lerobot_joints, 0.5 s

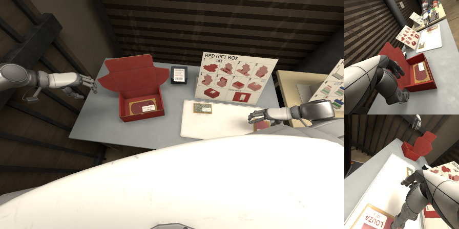R joints -22 89 -47 88 -6 38 38, 248 -567 113, -1 5 -100, 52 86 4, 104, tips 9 -12 132, 25 109 136, 7 114 135, -11 115 131. L joints 46 78 -62 113 111 -37 -46, 552 291 279, 4 -13 -99, -31 94 -14, 49, tips 13 -18 134, 25 -84 135, 6 -84 135, -12 -84 131. Torso joints 931. Base. Head -14 65. Camera 112 -16 807, 41 -10 -91, -24 -97 0
{"right_j1.pos": -22.1, "right_j2.pos": 89.0, "right_j3.pos": -47.0, "right_j4.pos": 88.2, "right_j5.pos": -6.3, "right_j6.pos": 38.4, "right_j7.pos": 38.5, "right_grip.pos": 100, "right_thumb_x.pos": 8.6, "right_thumb_y.pos": -11.6, "right_thumb_z.pos": 132.3, "right_index_x.pos": 24.9, "right_index_y.pos": 108.7, "right_index_z.pos": 136.0, "right_middle_x.pos": 6.5, "right_middle_y.pos": 114.0, "right_middle_z.pos": 134.7, "right_ring_x.pos": -11.0, "right_ring_y.pos": 114.6, "right_ring_z.pos": 130.9, "left_j1.pos": 46.0, "left_j2.pos": 78.5, "left_j3.pos": -61.8, "left_j4.pos": 113.2, "left_j5.pos": 111.0, "left_j6.pos": -37.0, "left_j7.pos": -45.6, "left_grip.pos": 47, "left_thumb_x.pos": 13.3, "left_thumb_y.pos": -18.4, "left_thumb_z.pos": 133.6, "left_index_x.pos": 24.9, "left_index_y.pos": -83.8, "left_index_z.pos": 135.4, "left_middle_x.pos": 6.4, "left_middle_y.pos": -83.5, "left_middle_z.pos": 135.1, "left_ring_x.pos": -11.5, "left_ring_y.pos": -84.2, "left_ring_z.pos": 131.4, "t1.pos": 931.2, "forward.pos": 0.0, "left.pos": 0.0, "turn_left.pos": 0.0, "pan.pos": -13.9, "tilt.pos": 65.1}

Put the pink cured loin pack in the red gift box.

{"right_j1.pos": -17.0, "right_j2.pos": 81.8, "right_j3.pos": -52.4, "right_j4.pos": 71.9, "right_j5.pos": -9.7, "right_j6.pos": 48.2, "right_j7.pos": 35.1, "right_grip.pos": 100, "right_thumb_x.pos": 8.7, "right_thumb_y.pos": -11.5, "right_thumb_z.pos": 132.3, "right_index_x.pos": 25.3, "right_index_y.pos": 113.2, "right_index_z.pos": 133.9, "right_middle_x.pos": 6.5, "right_middle_y.pos": 114.0, "right_middle_z.pos": 134.7, "right_ring_x.pos": -11.0, "right_ring_y.pos": 114.4, "right_ring_z.pos": 131.1, "left_j1.pos": 46.0, "left_j2.pos": 78.5, "left_j3.pos": -61.7, "left_j4.pos": 113.2, "left_j5.pos": 111.0, "left_j6.pos": -37.1, "left_j7.pos": -45.7, "left_grip.pos": 48, "left_thumb_x.pos": 12.9, "left_thumb_y.pos": -18.5, "left_thumb_z.pos": 133.6, "left_index_x.pos": 25.1, "left_index_y.pos": -83.4, "left_index_z.pos": 135.3, "left_middle_x.pos": 6.4, "left_middle_y.pos": -83.4, "left_middle_z.pos": 135.0, "left_ring_x.pos": -11.5, "left_ring_y.pos": -84.2, "left_ring_z.pos": 131.3, "t1.pos": 931.2, "forward.pos": 0.1, "left.pos": 0.0, "turn_left.pos": 0.0, "pan.pos": -13.9, "tilt.pos": 65.1}
